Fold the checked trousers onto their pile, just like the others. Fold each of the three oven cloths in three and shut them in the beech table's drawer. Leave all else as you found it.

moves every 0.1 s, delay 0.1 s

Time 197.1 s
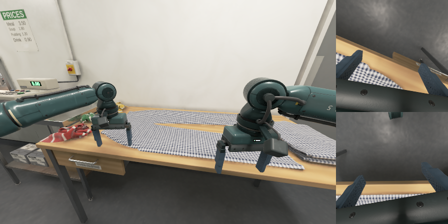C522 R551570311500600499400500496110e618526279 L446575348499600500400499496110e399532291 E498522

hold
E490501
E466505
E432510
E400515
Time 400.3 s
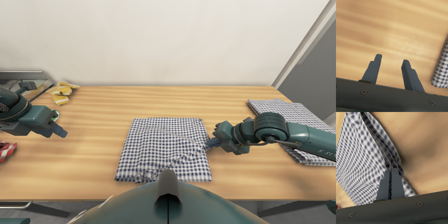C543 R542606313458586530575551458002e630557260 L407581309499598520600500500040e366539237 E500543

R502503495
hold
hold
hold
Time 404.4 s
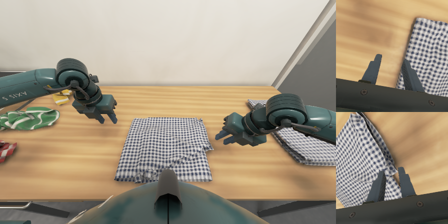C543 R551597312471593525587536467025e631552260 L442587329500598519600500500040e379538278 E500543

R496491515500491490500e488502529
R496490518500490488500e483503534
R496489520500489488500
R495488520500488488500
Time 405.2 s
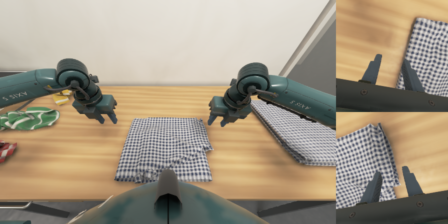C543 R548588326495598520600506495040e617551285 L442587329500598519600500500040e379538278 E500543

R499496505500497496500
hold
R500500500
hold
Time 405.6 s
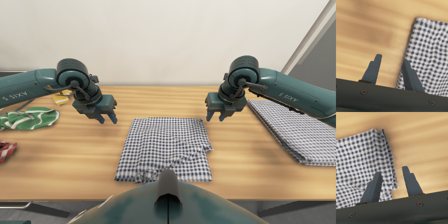C543 R547586329501598520600499501040e613550289 L442587329500598519600500500040e379538278 E500543

B499500500
B492501500
B478502500
B463502501
L500498498501500500500 B451503501
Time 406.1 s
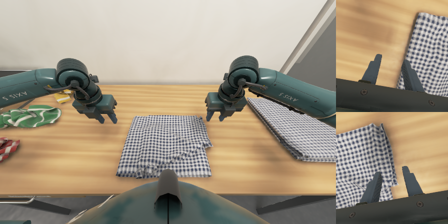C544 R547587329501598519600499500040e613550290 L442587329500598519600500500040e380538279 E500543

B444504501
B442504501
B446503502
B454503501
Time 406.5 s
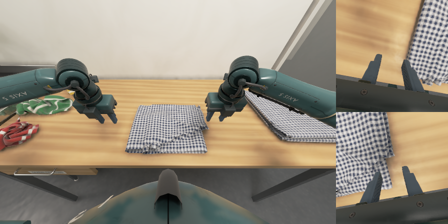C543 R547586330501598520600499501040e613550292 L442587329500598520600500500040e380538281 E500543

B467502501
L500501501 B483501500
hold
hold
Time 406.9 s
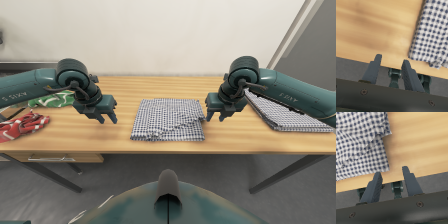C543 R547586330501598520600499500040e613550289 L442586329500598520600500500040e379538279 E500543

hold
hold
hold
hold
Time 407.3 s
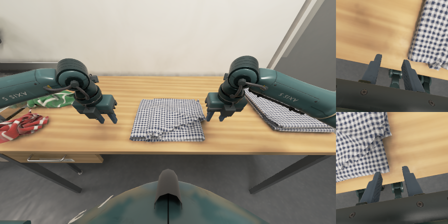C543 R547587329501598520600499500040e613550289 L442587329500598520600500500040e379538278 E500543

B500499500
B502496500
B506490500
B510482500
B514475499
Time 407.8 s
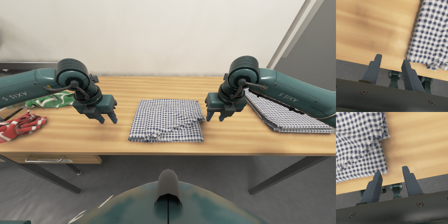C543 R547586330501598520600499500040e613550288 L442587329500598520600500500040e379538278 E500543

B516471499
B518468500
B519466500
B519466499
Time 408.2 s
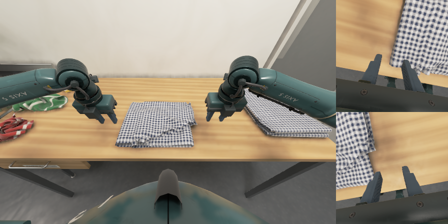C543 R547586329501598520600499500040e611550288 L442587329500598520600500500040e378538277 E500543

B518468499
B516471500
B513476500
B510482500
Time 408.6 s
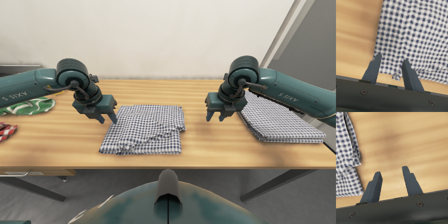C543 R547587329501598520600499500040e612550288 L442587329500598520600500500040e378538277 E500543

B506489500
hold
hold
hold
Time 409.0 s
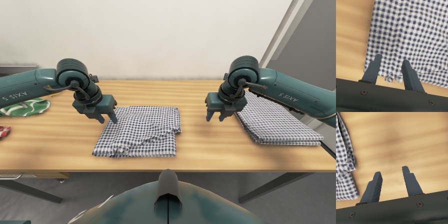C543 R547587329500598520600499500040e613550289 L442587329500598520600500500040e379538278 E500543

hold
hold
R497500499500500500496 L499500499500504501496
R493500497 L497500498500509501500
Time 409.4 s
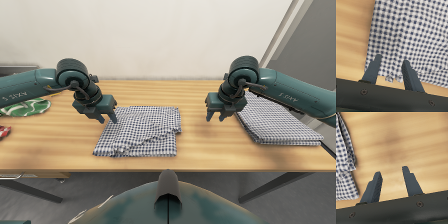C543 R547587329501598520600499500040e613550289 L442587329500598520600500500040e379538278 E500543

R490500495499500500500 L496500497499514501500
R488500494 L496500496499518502500
R487501494498500501500 L495501496499519503500
R487501494 L495501496499519503500
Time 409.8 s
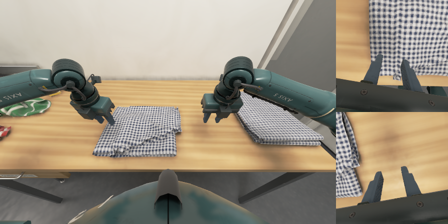C543 R543587327500598519600499501036e611551291 L441587328501598519597503478036e378539276 E500543

R487501494 L495500496499519502500
R487500494499500500500 L496500496499519502500
R487500495498500501500 L496501497499519502500
R487501495e494495506 L496501497499518503500
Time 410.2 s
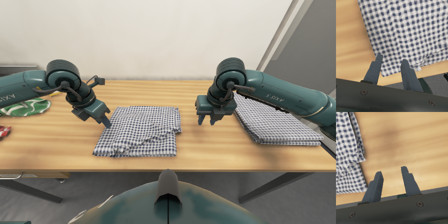C543 R537587325500599517600500500036e607551294 L439587326502598517587506451036e377539274 E500543

R488501495e494492506 L495501496499518503500
R488501494499500500500e494494506 L495501495499519502500
R488501494498500500500e491497507 L496501496499519502500
R488501495e493500506 L497501496499519502500
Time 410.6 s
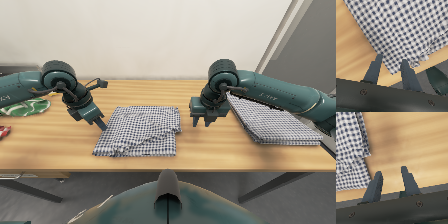C543 R532588322499599515600501500036e604549297 L437588324503599515570509429036e375539271 E500543

R489501496499500501500e493501505 L496501496499519502500
R489502495499500501500 L496501496500519502500
R489502495498500501500 L497502496500519503500
R490502495 L497502496499519503500
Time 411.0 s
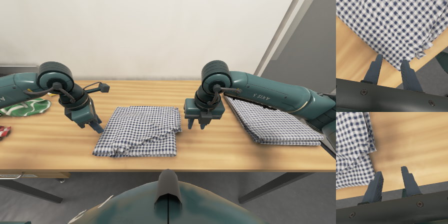C543 R527588320498599513600502500036e600549299 L435588323503599514547510412036e374539269 E500543

R490502496 L497502496499519503500
R490501496499500500500 L496502496499519502500
R490501496498500501500 L497501496499519502500
R491502496 L497501496499519502500e500497497
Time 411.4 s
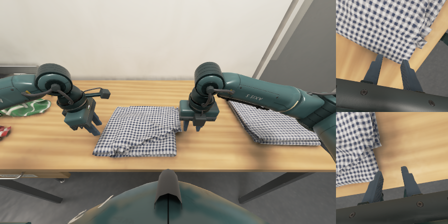C543 R523589319498599511600502500036e597550301 L434589321503599511520511403036e374540268 E500543

R492502496499500500500 L498502496499519502500
R492502496499500500500 L498502497499518502500
R492502496 L498502497500518501500
R491503496499500501500 L498502496500519500500
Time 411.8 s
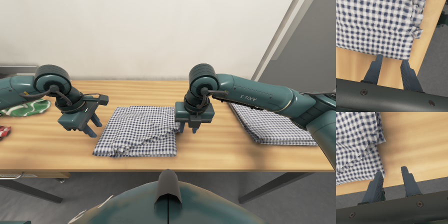C543 R519589317497600510600503500036e594550303 L433589319502600509492510401036e373539267 E500543

R491503496 L498503496500519500500
R492503497498500500500 L498504496499519501500
R492504497498500500500 L498504496499519501500
R492504497 L498504496500519500500
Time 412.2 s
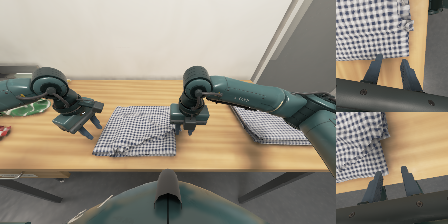C543 R516591315497600507600503500036e591551304 L432591318504600508464509407036e372540265 E500543

R493504497499500500500 L498504496500519500500
R493505496 L498504496499519501500
R493506496498500501500 L499505496499519501500
R493505497 L499506496500519500500
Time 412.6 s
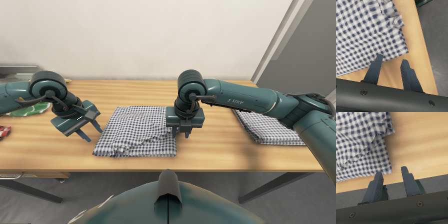C543 R513593314497600506600503500036e588553305 L431593316505600506440508421036e372540264 E500543

R493505497 L498506495500519500500
R493506497499500500500 L498505496500519500500
R493506497 L499506496499519500500
R494506498499500500500 L499506496499519501500e498497499
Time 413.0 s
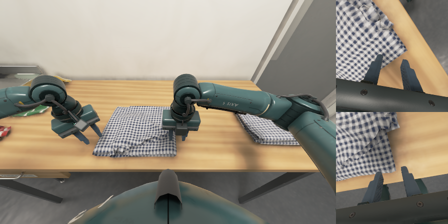C543 R510595313496600504600504500036e585554306 L430595314506600505419508441036e371541262 E500543

R494506498499500500500 L499507496500519501500
R494507497498500501500 L499506496500519500500
R495507497 L499507495499519500500
R495507498499500500500 L499507496500519501500
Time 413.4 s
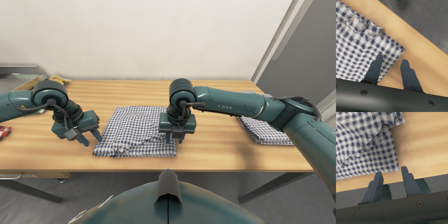C543 R507598311495600502600505500036e583556306 L430598312506600502406506466036e371541261 E500543

R495507498499500500500 L499507496500519501500
R495507498 L499507496500518500500
R496506499499500500500 L500505497499515500500
R498504499 L500503498500510500500
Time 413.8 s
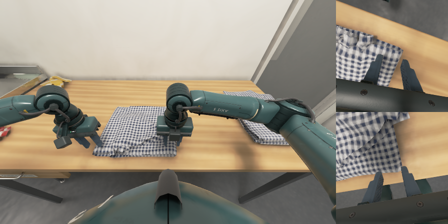C543 R505601311495600501600505500036e581558307 L430601311505600501400505493036e371542261 E500543

L500502499500505500500
hold
hold
R501501500500500502505 L500501504500500500505
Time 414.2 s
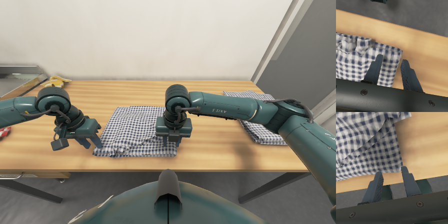C543 R505602310495600500600505500036e581558307 L430602310505600500400505500036e371542261 E500543

R502503500500500503500 L500503508500500499500
R503506500500500504500 L499505511500500498500
R503508501500499505500 L499507511500500498500
R503509500500499505500 L499509509500500497500
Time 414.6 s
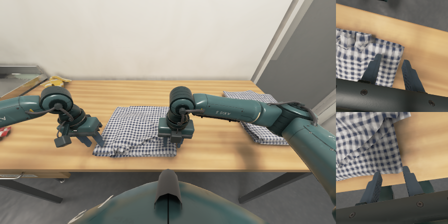C543 R505604310491600500600509500041e584560305 L429603314507600500400507500041e371543262 E500543

R502510500500500505500 L500510506
R500511500 L500511503
R500512500500500501500 L501511501500500499500
R500511500 L500510500
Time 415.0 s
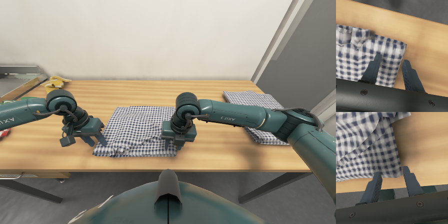C543 R506608310485599500599515500041e588563303 L429608316509600500400509500041e372544263 E500543

R500508500 L499507500
L499504500
hold
hold
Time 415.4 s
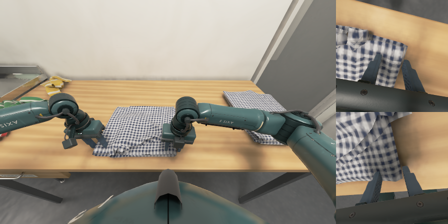C543 R506611310485599500599515500041e588565302 L429610316510600500400510500041e372545263 E500543

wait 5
R499501500
R499502500 L500502500
R500503500 L500503500
R500504500 L500504500
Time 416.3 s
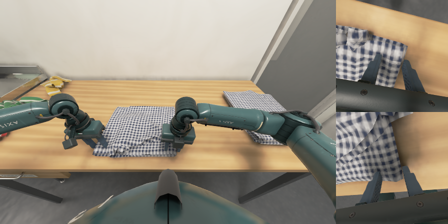C543 R506611310485599500599515500041e588565302 L429611316510600500400510500041e372545263 E500543

R500504501 L500504500
R500504500 L500504500
R500503500 L500504500
R500503500 L500504500
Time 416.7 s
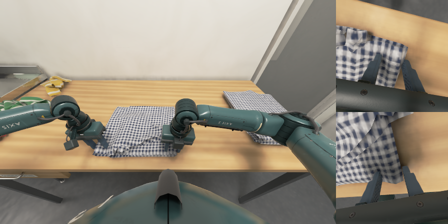C543 R506613310485599500599515500041e588566302 L429612316510599500401510500041e372545263 E500543

R500504500 L500503500
R500504500 L500503500
R500504500 L500504500
R500504500 L500505500
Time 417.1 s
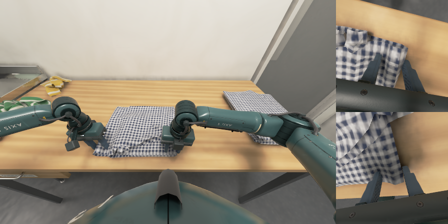C543 R506614310485599500599515500041e588566301 L429614316510599500401510500041e372546264 E500543

R500504500 L500505499
R500499500 L500500500
hold
hold
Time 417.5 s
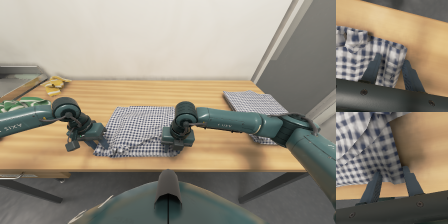C543 R506615310485599500599515500041e588567301 L429614316510599500401510500041e372546264 E500543

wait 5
L500501499
R499502500
R499503500 L500502500
R500503500 L500503500
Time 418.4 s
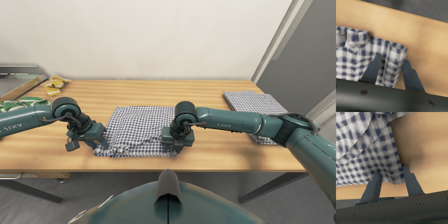C543 R505615310485599500599515500041e588567301 L429614316510599500401510500041e372546264 E500543

R500503500
hold
R499503500499500500495 L500503499500500500495
R498503500 L501503499
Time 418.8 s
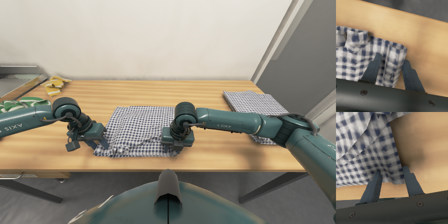C543 R506615310485599500599515500041e588567301 L429614316510599500401510500041e372546264 E500543

R497502500500500500494 L502502499499500501491
R496502500 L502502500499500501500
R497502500500500500494 L502503500500500501493
R497502500 L503503499
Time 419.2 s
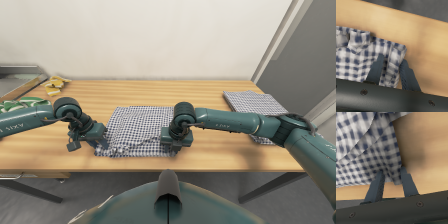C543 R504615310485599500599515501027e587567302 L430614316510599500401510500028e372546264 E500543

R497503500499500500494 L502503499499500500495
R497502500 L503503499499500500500
R497503500499500499493 L503503500499500501493
R497503500 L504503499
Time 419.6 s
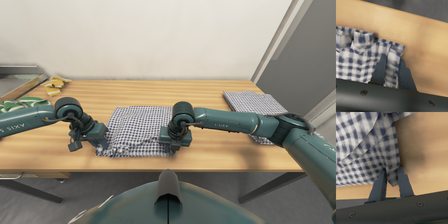C543 R503615311484599500599516501018e586567302 L431614316510599501401510500019e372546265 E500543

R497503500500500499492 L504503499499500500491
R496502499500500500492 L504503499499500500491
R496504499499500500495 L503503499499500500494
R497504500499500499495 L502503500499500500494
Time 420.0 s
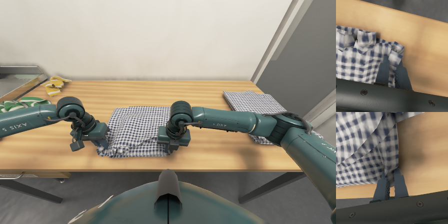C543 R502614311484599501599516501008e585567303 L433613316510600501400510500010e373546266 E500543

R500505499 L502504499499500500495
R501504499 L501504499499500500495
L501503499499500500495
hold
R501503499
